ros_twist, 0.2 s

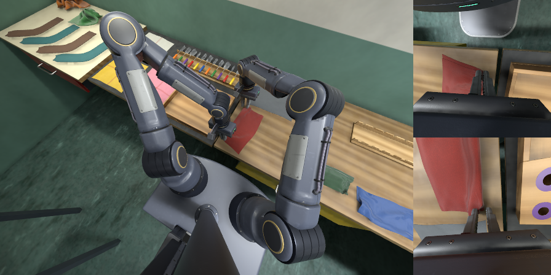R 529 81 845, -1 -21 -98, 6 98 -21, 17. L 302 95 844, -2 -21 -98, 6 98 -21, 3. Base. Head 30 66. Camera 25 31 1464, 35 20 -92, 50 -87 0

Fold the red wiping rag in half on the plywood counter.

right_twist: {linear: {x: 0.000, y: 0.000, z: 0.000}, angular: {x: 0.00, y: 0.00, z: 0.00}}
right_gripper: {position: 0.024}
left_twist: {linear: {x: 0.000, y: 0.000, z: 0.000}, angular: {x: 0.00, y: 0.00, z: 0.00}}
left_gripper: {position: 0.021}
cmd_vel: {linear: {x: 0.000, y: 0.000}, angular: {z: 0.00}}
head: {pan: 0.00, tilt: 0.00}
